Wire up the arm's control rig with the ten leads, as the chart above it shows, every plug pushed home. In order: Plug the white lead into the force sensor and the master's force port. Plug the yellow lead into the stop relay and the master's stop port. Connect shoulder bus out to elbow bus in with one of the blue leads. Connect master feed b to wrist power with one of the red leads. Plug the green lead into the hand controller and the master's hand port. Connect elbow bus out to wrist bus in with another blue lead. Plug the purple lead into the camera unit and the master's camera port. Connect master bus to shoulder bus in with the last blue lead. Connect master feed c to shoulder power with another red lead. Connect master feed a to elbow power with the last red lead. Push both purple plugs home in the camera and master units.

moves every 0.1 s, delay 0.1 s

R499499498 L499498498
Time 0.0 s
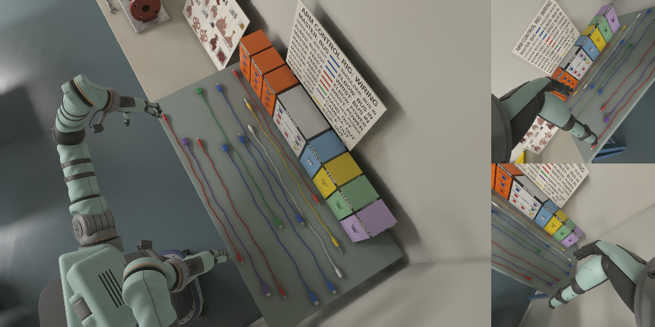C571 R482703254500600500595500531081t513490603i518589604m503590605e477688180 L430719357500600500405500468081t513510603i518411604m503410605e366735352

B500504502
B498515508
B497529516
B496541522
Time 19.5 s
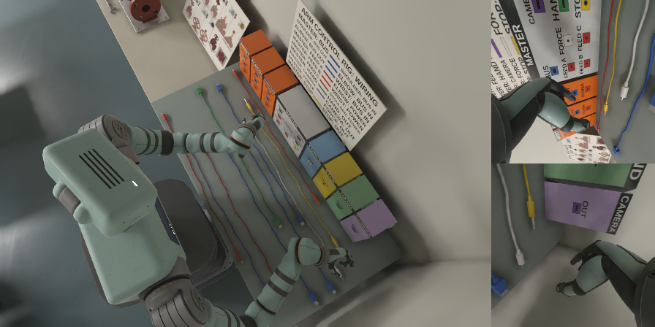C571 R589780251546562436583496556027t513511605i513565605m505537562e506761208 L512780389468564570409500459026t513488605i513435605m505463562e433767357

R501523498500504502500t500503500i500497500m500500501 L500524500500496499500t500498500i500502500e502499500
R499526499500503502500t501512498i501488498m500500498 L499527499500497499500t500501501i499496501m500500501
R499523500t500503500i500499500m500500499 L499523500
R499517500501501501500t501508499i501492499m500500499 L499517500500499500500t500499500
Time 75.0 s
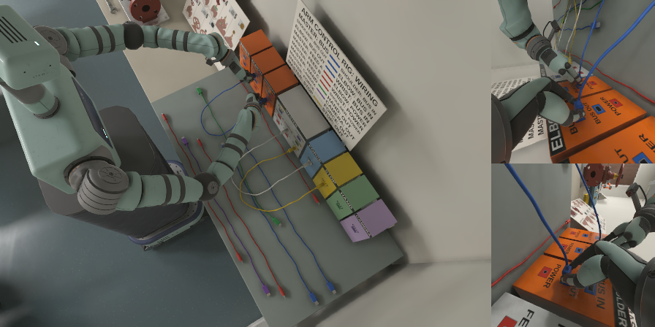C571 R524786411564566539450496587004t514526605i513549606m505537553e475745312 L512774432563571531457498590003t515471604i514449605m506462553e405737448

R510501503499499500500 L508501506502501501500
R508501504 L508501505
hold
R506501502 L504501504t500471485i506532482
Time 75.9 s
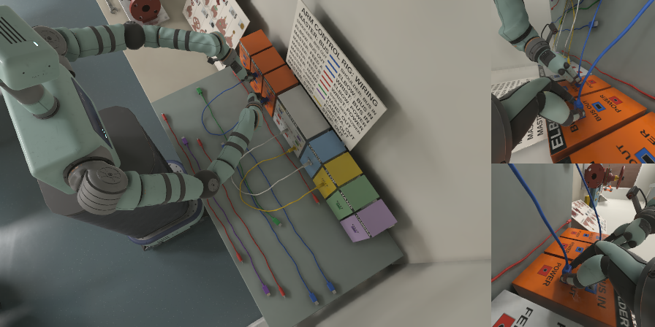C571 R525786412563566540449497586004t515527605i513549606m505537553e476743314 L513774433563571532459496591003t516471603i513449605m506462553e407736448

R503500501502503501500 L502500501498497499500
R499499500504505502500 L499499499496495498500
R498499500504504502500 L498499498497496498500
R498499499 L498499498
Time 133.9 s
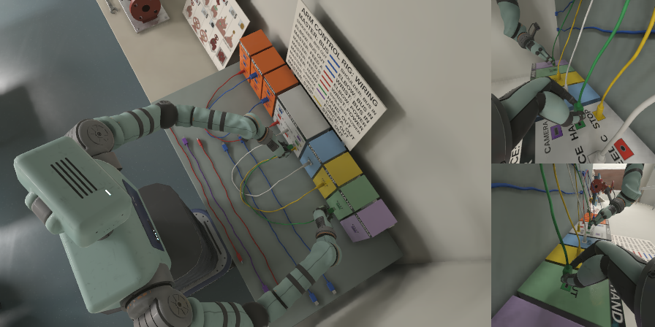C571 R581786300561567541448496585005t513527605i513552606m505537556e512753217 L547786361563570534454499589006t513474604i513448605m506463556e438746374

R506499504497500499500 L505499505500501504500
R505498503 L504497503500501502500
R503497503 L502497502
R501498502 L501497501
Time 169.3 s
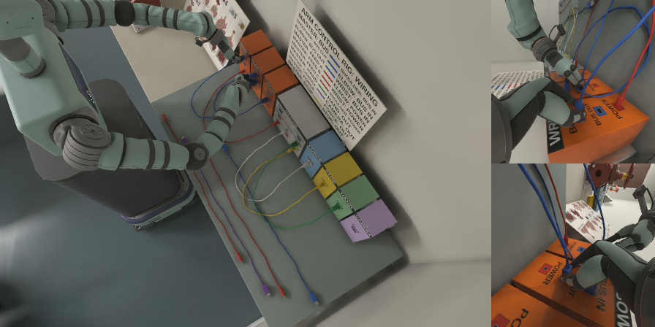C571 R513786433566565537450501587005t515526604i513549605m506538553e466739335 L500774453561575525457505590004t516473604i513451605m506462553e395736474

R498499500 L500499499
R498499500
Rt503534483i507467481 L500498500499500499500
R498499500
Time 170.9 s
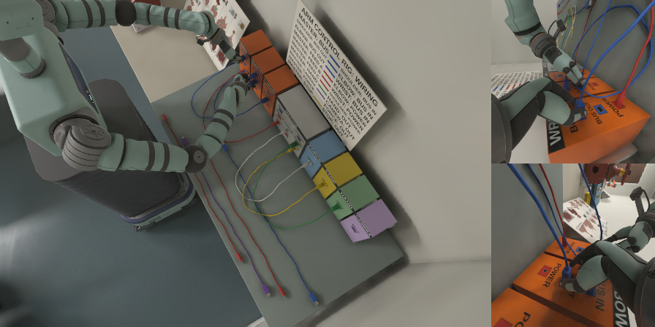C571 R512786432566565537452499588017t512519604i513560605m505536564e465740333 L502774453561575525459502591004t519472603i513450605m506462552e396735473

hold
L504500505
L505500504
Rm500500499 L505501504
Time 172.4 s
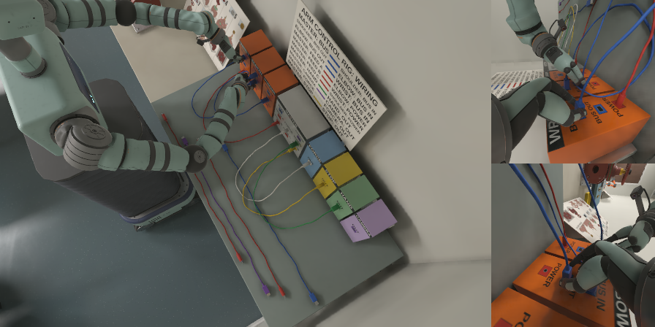C571 R512786433566565537452499588016t513519604i513560605m505537562e465740334 L502774454561575525457505590004t518472604i513450605m506462552e395736474

L497499498498498499500
hold
hold
Rm499500501
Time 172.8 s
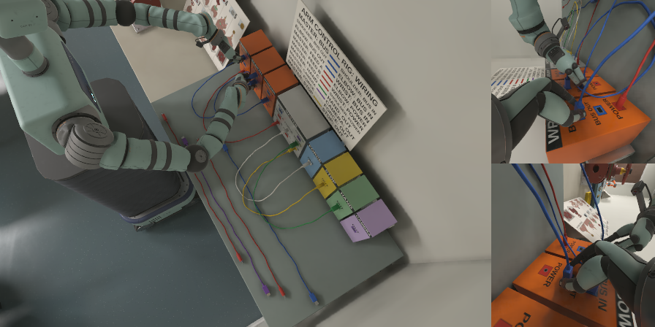C571 R513787433566565537452499588016t513519604i513560605m506536561e465741333 L501774453561575525454507589004t516473604i513450605m506462552e393737474

hold
R498497499
R498497498
hold
hold
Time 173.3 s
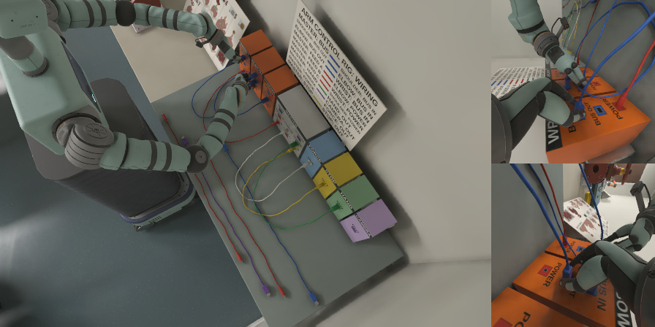C571 R513786433566565537452499588016t513519604i513560605m505536562e465741333 L501774453561575525454507589004t516473604i513450605m506462552e393737474

Lt504469484i507530483
hold
Lt502483494i503517493
Lt499500500i500501500
Rm500501501 Lt500501500i500499500
Lt500501500i500499500
Lt500501499i500499499
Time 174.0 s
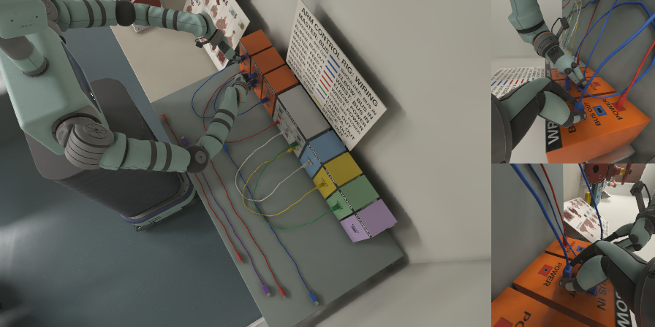C571 R513786433566565537452499588016t513519604i513560605m505537563e465741333 L501774453561575525454507589007t515475604i513448605m506462552e393737474

Lt500502500i500498500
Lt499506500i500493500m500501504
Rm500500499 Lt498506500m500501503
Lt498504500m500501507
Rm500499499 Lt499501500m500501506
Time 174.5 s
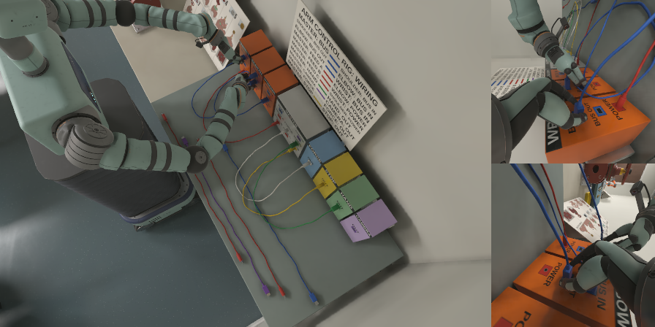C571 R513786433566565537452499588016t513519604i513560605m505537563e465741333 L501774453561575525454507589016t514481604i513442605m506463555e393737474

R494496497 L495496497t499499500m499500505
R487492493 L489493493m499500503
R479487488 L481491490
R471482485 L474489486
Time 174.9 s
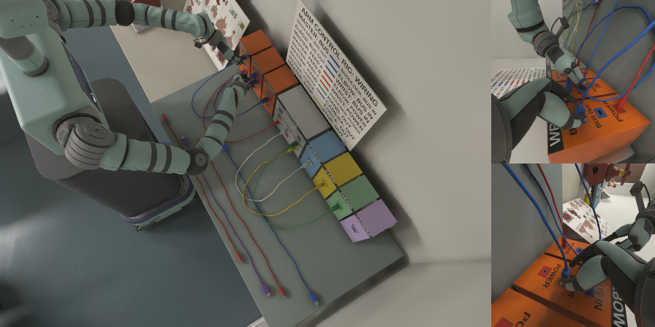C571 R509785431566565537452499588016t513519604i513559605m505537562e464743327 L498773451561575526454507589016t513480604i513441605m505464561e390739477

R469478482 L470490484m500500501
R469476482 L469493483
R471476482 L468494484
R474476480 L468492487
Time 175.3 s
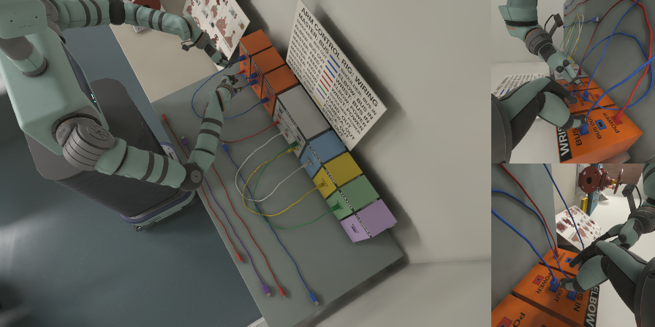C571 R498776424567565537452499588016t513519604i513559605m505536562e461746318 L487770445562574526454507589016t513480604i513440605m505464562e383742480

R477477482 L471492490
R482481485 L476493492
R488487490 L484495495
L493498498
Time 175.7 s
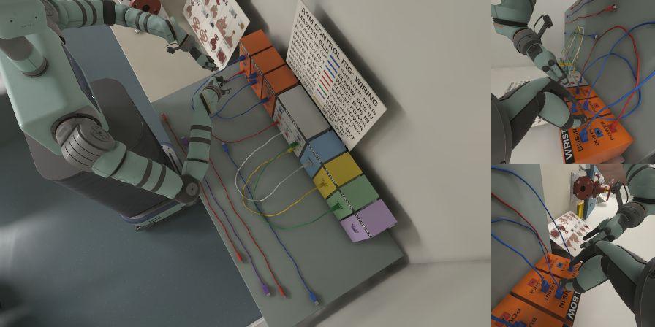C571 R488767416567565537452499588016t513519604i513559605m505536562e459745308 L474767440562574526454508589016t513480604i513440605m505464562e373745482

hold
hold
hold
hold
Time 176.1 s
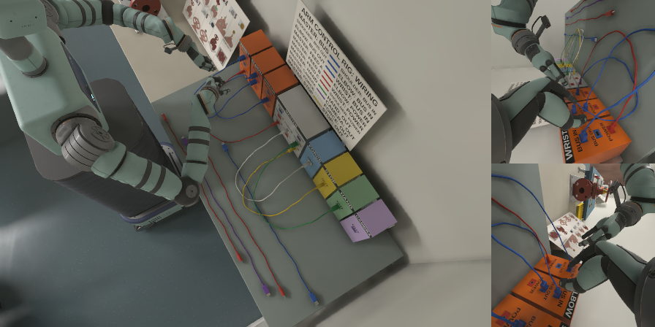C571 R487766415566565537452499588016t513519604i513559605m505536562e459745308 L473767440561575525454507589016t513480604i513440605m505464562e373745482

R498498499
L498498499
hold
hold
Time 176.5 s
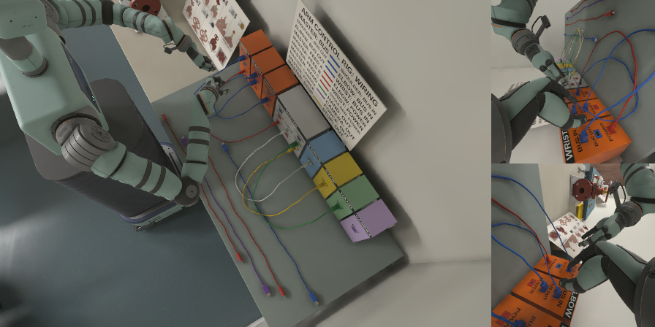C571 R487766415566565537452499588016t513519604i513559605m505536562e459745308 L473767440561575525454507589016t513480604i513440605m505464562e373745482

hold
B499498500
L499498499 B498493500
B496485500
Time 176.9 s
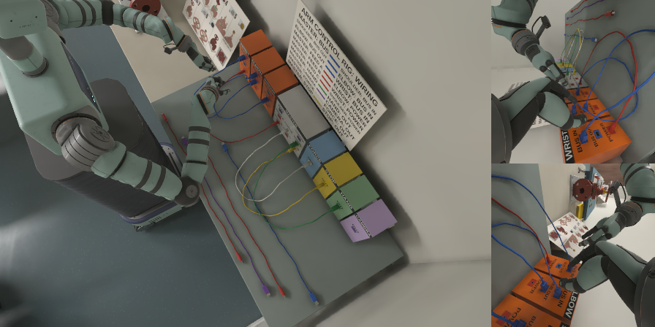C571 R487766415566565537452499588016t513519604i513559605m505536562e459745308 L473767440561575525454508589016t513480604i513440605m505464562e373745482

B493476500
B490468500
B488460501
B486454501
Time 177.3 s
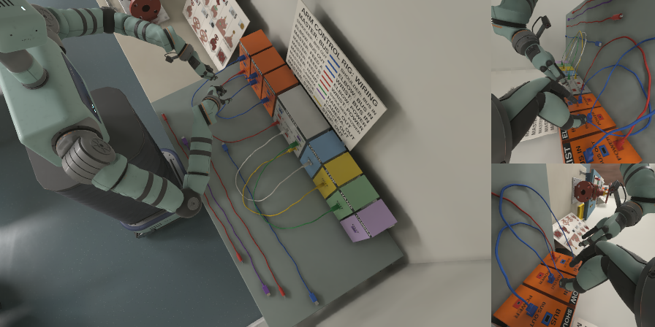C571 R489766403566565537452499588016t513519604i513559605m505536562e461745297 L476767428561575525454508589016t513480604i513440605m505464562e376745472

B485448500
B483444500
B482440501
B481436501
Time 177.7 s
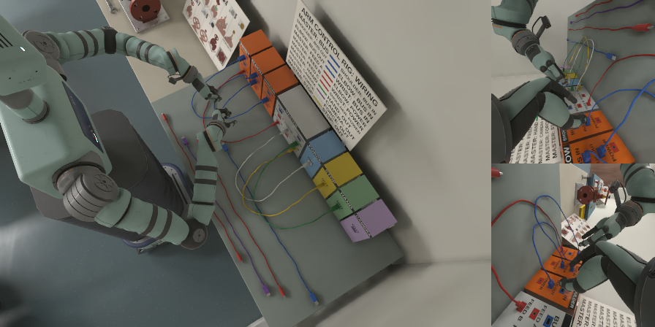C571 R495766376566565537452499588016t513519604i513559605m505536562e468745269 L481767400561575525454508588016t513480604i513440605m505464562e381745442

B480434500
B480434500
B481434501
B481435501
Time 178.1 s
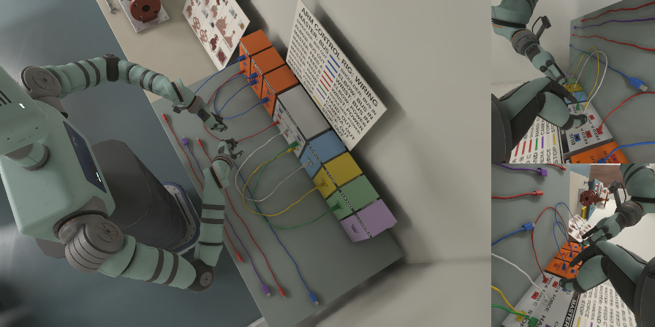C571 R502766346566565537452499588016t513519604i513559605m505536562e475745239 L488766370561575526454507588016t513480604i513440605m505464562e388745413

B481437500
B482441500
B484446501
B486451501
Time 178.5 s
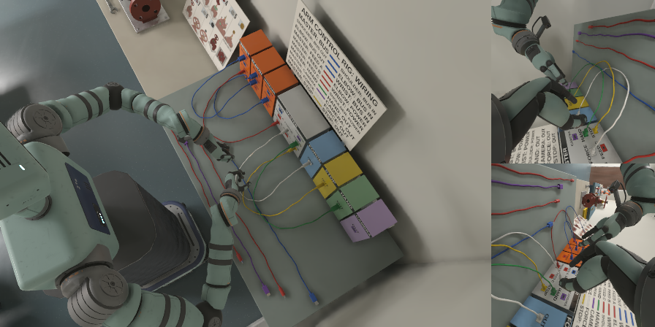C571 R507766322566565537452499588016t513519604i513559605m505536562e479745218 L493766346561575526454507588016t513480604i513440605m505464562e392745392

B487456500
B489464500
B491471500
B494479500
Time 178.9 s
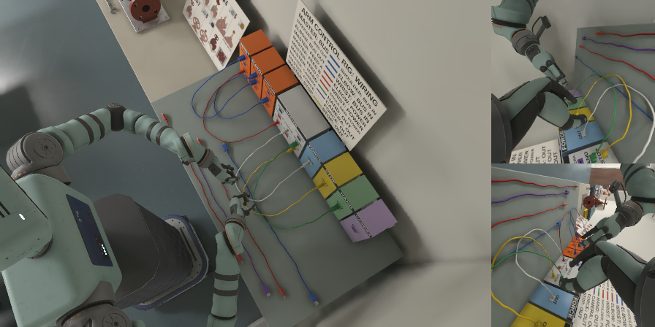C571 R512766302566565537452499587016t513519604i513559605m505536562e485745196 L498766326561575526454507588016t513480604i513440605m505464562e397745369

B496487500
hold
hold
R498499501 L497499503500499500500 B500500500
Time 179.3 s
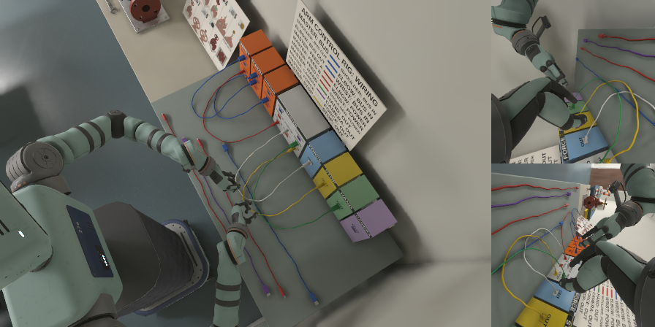C571 R512766299566565537452499587016t513519604i513559605m505536562e485745192 L498766323561575526454507588016t513480604i513440605m505464562e398745366

R500500493499504500500 L493500506500496500500
R502502483499509501500 L487502509501492500500
R503504476498513502500 L480504515502487500500
R504506472497515502500 L476506520502483500500t500501501
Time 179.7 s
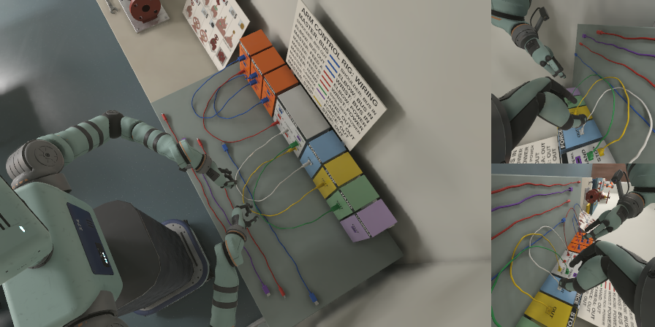C571 R514768293569567528462500593016t513519604i513559605m505536562e482748189 L493768328557575534443506582015t513480604i513440605m505464562e392748365

R504506471497517502500 L474507524502482500500
R505506471497518502500 L473507525503482500500
R505506471496517502500 L474507525503482501500
R505507470496517502500t500499500 L475507524502482501500
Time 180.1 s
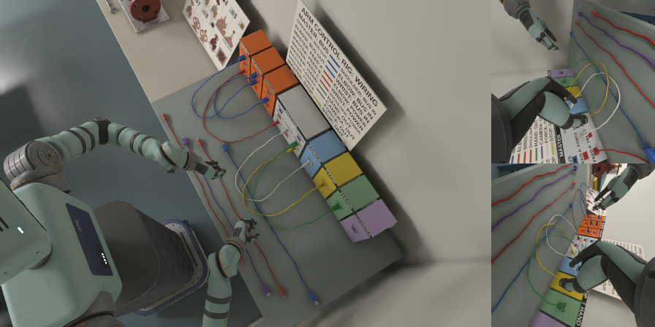C571 R516771281571570510484503599016t513519604i513559605m505536562e476751185 L483771338548574548426504567017t513481605i513440605m505464562e382754363

R506507470496518502500 L475507524502482500500
R506507470496518502500 L474507524503481500500
R505507470497518502500 L474507524503481501500
R505507471497518501500 L475507524503482501500
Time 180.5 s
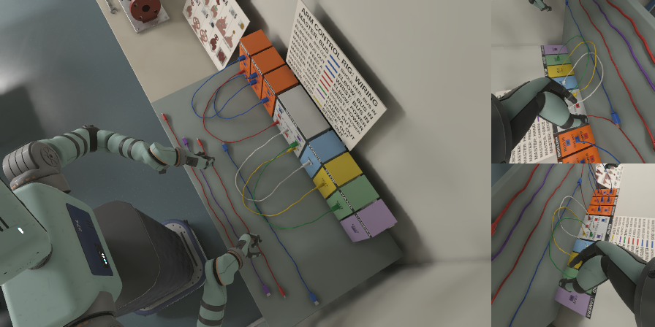C571 R518775267568573487509508599017t512519604i513559605m505536562e470755182 L471775349532572561410502544017t513481605i513440605m505464562e371759358

R505507474497517500500 L477508522503482500500
R505508476498517499500 L480509520503481500500
R504509479499518498500 L482509517503482501500
R504509480500518496500i500501500 L484509516503482501500i500499500
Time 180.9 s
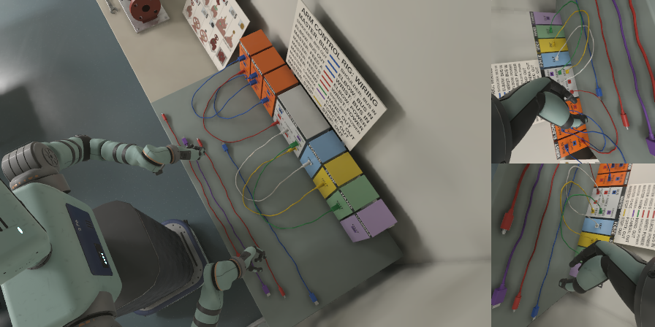C571 R521778255562572468535511593017t512519604i513559605m505536562e463759180 L461779359514570570402501519017t513481605i513440605m505464562e364763351

R503509481500517495500 L484509516503482500500
R503509482500517496500 L484509515502482500500
R503509482500517496500 L485508515502482501500
R503508482500517495500 L485509516502481501500
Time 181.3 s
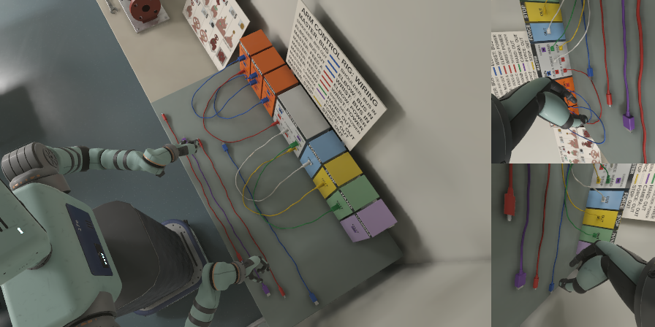C571 R523783245555569452561507579017t512519604i513560605m505536562e454764183 L453783367491568573401500489017t513481605i513439605m505464562e363768340

R503509481500518496500 L485510516503482500500
R504511483500517496500 L486511514503482500500t500501500
R503515487499516496500 L489515511502483501500
R501518492500514496500 L493519508502485501500
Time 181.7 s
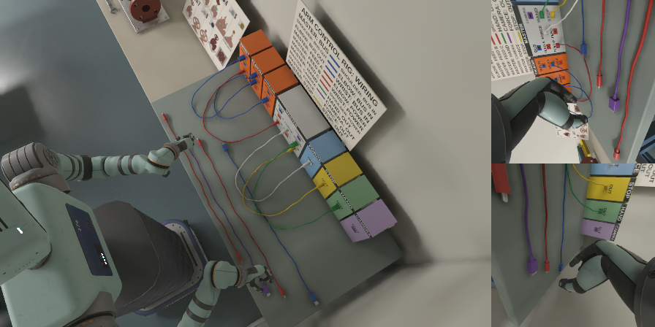C571 R524788238546566440578504563017t512519604i513560605m505536562e450767187 L447788373474566570406500465017t513482605i513439605m505464562e364770334

R501518496500511497500 L497518504502488500500
R500516499500508498500 L499515500501492500500
R499509501500504499500 L499509499500496500500
hold
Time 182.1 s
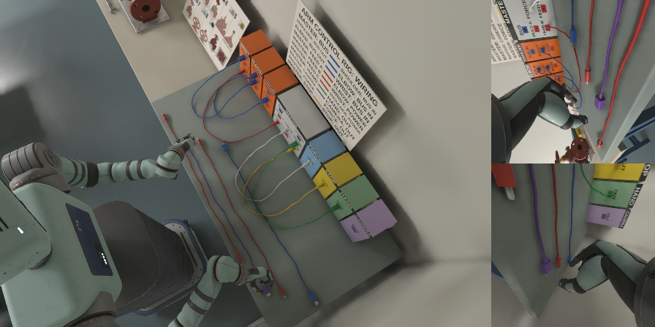C571 R525796236538564434586501550017t512519604i513560605m505536562e447769192 L445796374463564567413500451018t513482605i513439605m505464562e368772329

L499499499500500500500
hold
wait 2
R500499500 L500499500
R501499500 L500499501
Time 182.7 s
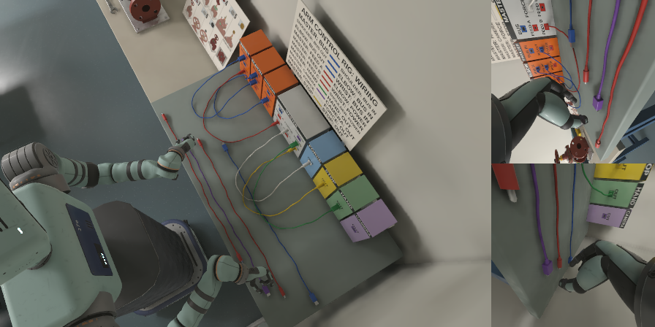C571 R525796237538564434586501550017t512519604i513560605m505536562e447769193 L445796374462564567413500451018t513482605i513439605m505464562e368772328

hold
hold
hold
R499505498t500503500i500498500 L500504499t500499500i500501500
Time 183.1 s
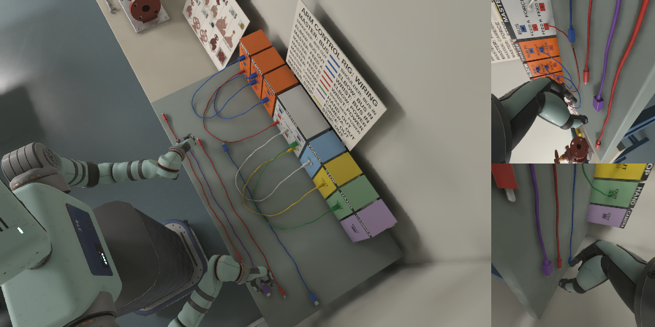C571 R525796237538564434586501550017t512519604i513560605m505536562e447769193 L446796375462564567413500451018t513482605i513439605m505464562e369772329

R499511497t501507499i501494499m500500498 L500511499t500498500i500502500
R499514498t500501500i500499500m500501500 L500514499t500494499i500504499
R499515498t500504499i500496499 L500514500t500499500i500501500e501499504
R499511498t499497501i499502501m500500501 L500512500e501499504
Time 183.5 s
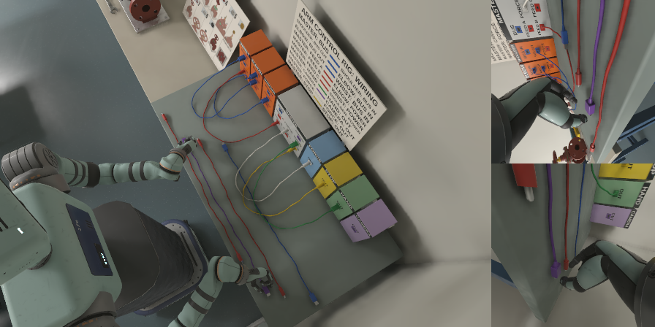C571 R525802236538564433586501550012t513522604i513557605m505537561e447769192 L446802374462564567413500450014t513479605i513442605m505464562e369772329

R499508499t500498500 L499508499e500500501
R499506500 L499505499
R499504500t500499500 L499504500
L499502500
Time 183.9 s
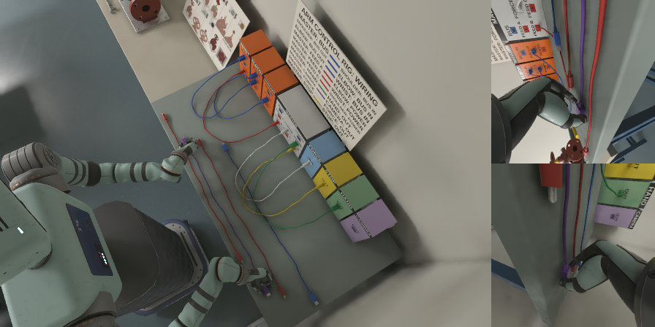C571 R525806236538564434586501550015t513520604i513559606m505536562e447769192 L446806374462564567413500451015t513480605i513441605m505464562e369772330

hold
hold
Rt500503500i500495500 Lt500496500i500503500
Rt500505500i500493500 Lt500494500i500505500
hold
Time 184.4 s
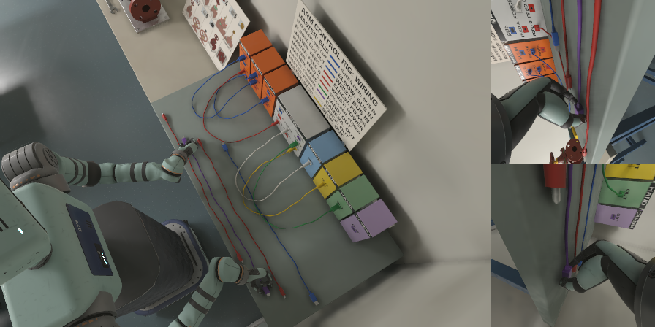C571 R525807236538564434586501550013t513521604i513557606m505536562e447769192 L446807374462564567413500451013t513479605i513442605m505464562e369772330

R499499500t500504500i501493499 Lt500494500i500505500
Rt500504500i501493500 Lt500494500i500505500
Rt501500500i500498500 Lt500494500i500505500
Rt501504499i501495498 Lt500497499i500503499
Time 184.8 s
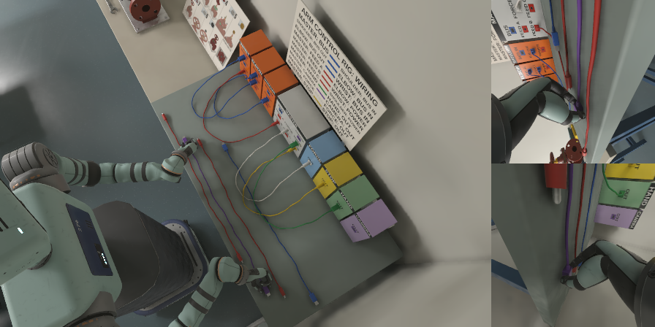C571 R525807236538564434586500550007t513525605i513551606m505536562e447769192 L446807374462564567413500451005t513473605i513446606m505464562e369772330

Rt501508497i501491496m500500498 Lt501493497i501507497m500500499
Rt501511497i502489496m500500497 Lt501489496i501511496m500500497
Rt501511497 Lt501488496
Rt501511497m500500497 Lm500500497
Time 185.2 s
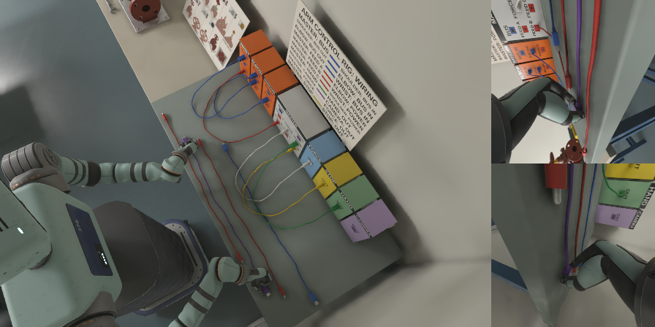C571 R525807236538564434586501550005t513525604i513550605m505537560e447769192 L446807374462564567413500451004t513472605i513448605m505463560e369772330

Rm500500497 Li502510497m500500497
hold
Lm500500497
Rm500500497
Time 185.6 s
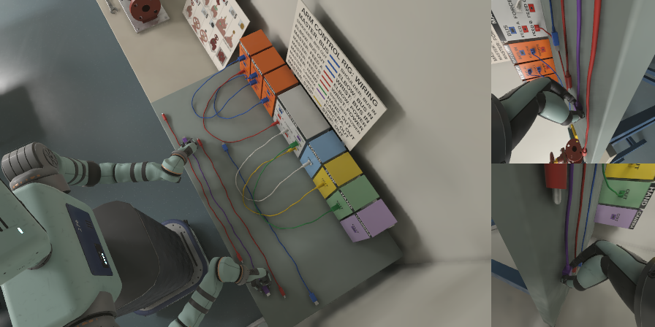C571 R525807236538564434586501550005t513525604i513550605m505537557e447769192 L446807374462564567413500451004t513472604i513447605m505463557e369772330

R499497500 L499497500
R499488500e503499498 L499488500m500500498
R500477501m500501498 L499477501
R499467502500498500500 L499467500500502500500
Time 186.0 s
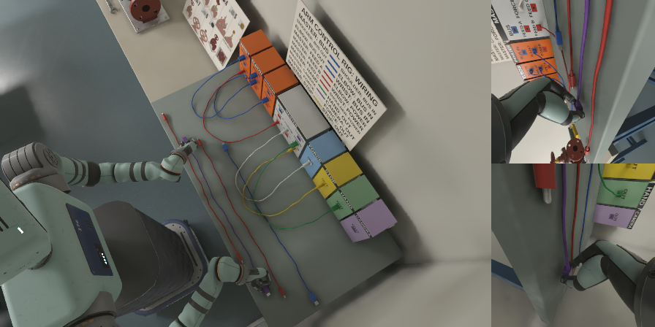C571 R525803236538564434586501550005t513525604i514550605m505537554e447769192 L446803374462564567413500451004t513472604i514447605m505463555e369772330

R498460503500495500500 L499460499500505500500m500499498e497498505
R497460502500492499500 L499460498501508500500
R497463502500490499500 L500464496501510500500
R497468502500488500500 L500468496500512500500
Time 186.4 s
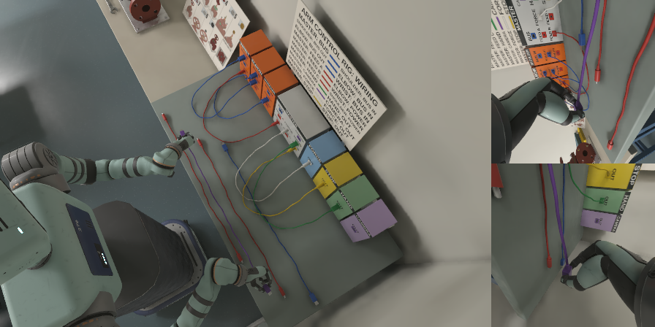C571 R524785238546564439580500560006t513525604i514550605m505538553e448768189 L446785374470565570408501461004t513472604i514447605m505462553e366771332

R497473502499486500500e509491481 L500473496500514500500
R497478501499488500500e509491482 L499478496501512500500
R497483501500491500500e507493487 L499483497501509500500
R498490501 L499491499500505500500
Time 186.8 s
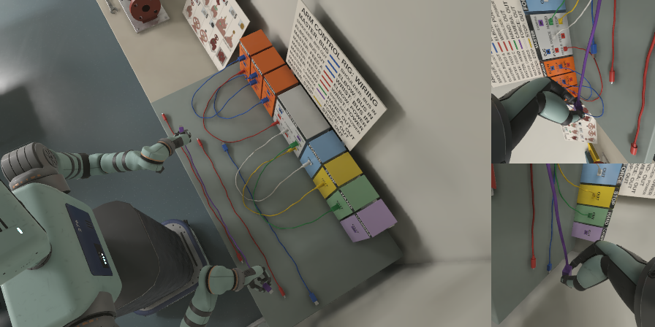C571 R524777239555564447569501572006t513525604i514550605m505538553e451765183 L447776372482564575403501477004t513472604i514447605m505462553e363769336

L499496500
hold
L500499500
hold
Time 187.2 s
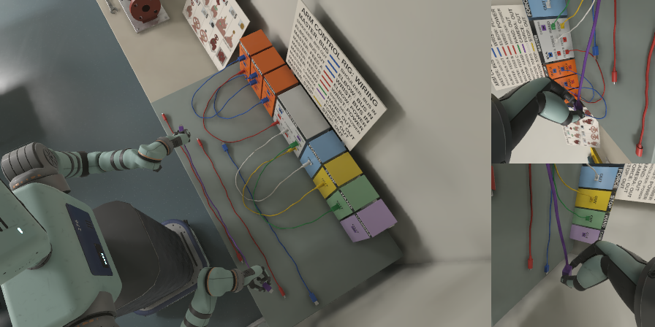C571 R524775239556564448567501574006t513525604i514550605m505538553e452764181 L447775372484564575402500479004t513472604i514447605m505462553e362769338

hold
B501500500
B508503500
R500498500500499500500 B520508500
B533514500
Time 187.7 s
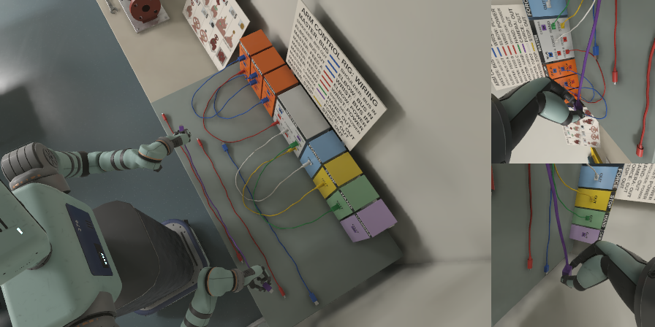C571 R524775239557564448567500574006t513525604i514550605m505538553e453764183 L448775373485564575402501479004t513472604i514447605m505462553e363769339

R504501506 B543518500
B550521500
B553522500
B551521500
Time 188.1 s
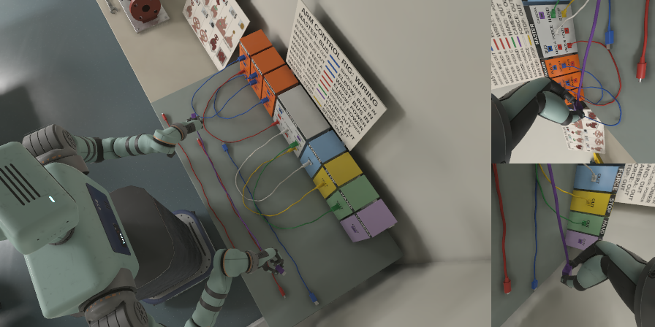C571 R536775255557564449567501575006t513525604i514550605m505538553e465764198 L460775389484564575402500479004t513472604i514447605m505462553e375769354

B545518500
B535514500
B522509500
B509504500
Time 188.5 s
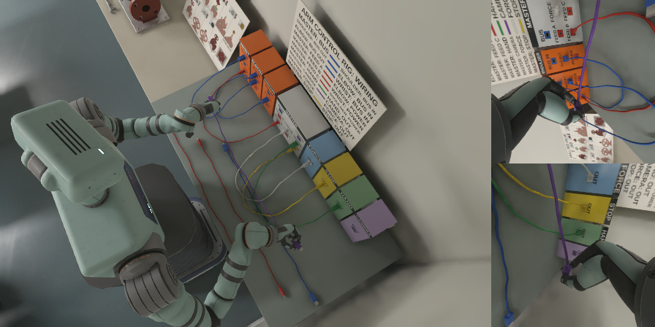C571 R550776273557564448567501574006t513525604i514550605m505538553e478764213 L474776406484565575402500479004t513472604i514447605m505462553e388769370

hold
hold
hold
hold
